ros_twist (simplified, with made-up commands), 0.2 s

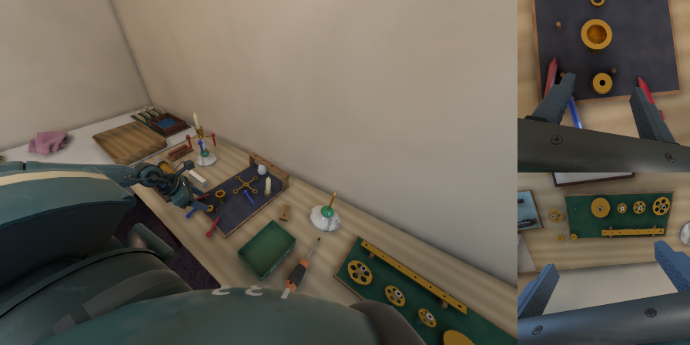R 364 -314 458, 0 0 -100, 0 100 0, 110. L 335 438 79, 47 -27 -84, -51 -86 -1, 64. Base. Head 32 42. Camera 100 45 582, 63 40 -67, 54 -84 0

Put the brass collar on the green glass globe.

right_twist: {linear: {x: 0.000, y: 0.000, z: 0.000}, angular: {x: 0.00, y: 0.00, z: 0.00}}
right_gripper: {position: 0.110}
left_twist: {linear: {x: 0.007, y: -0.011, z: -0.035}, angular: {x: 0.00, y: 0.00, z: 0.00}}
left_gripper: {position: 0.048}
cmd_vel: {linear: {x: 0.000, y: 0.000}, angular: {z: 0.00}}
head: {pan: 0.00, tilt: 0.00}
